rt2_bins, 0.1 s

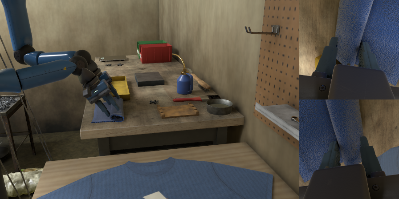R 468 -91 35, 52 -2 -85, 85 -3 52, 36. L 474 48 35, 52 -2 -85, -85 3 -52, 37. Base. Camera 481 -1161 450, 12 93 -33, 99 -14 -3

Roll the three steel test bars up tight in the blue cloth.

0 123 128 132 129 140 128 151 123 128 132 128 141 128 153 128 128 128
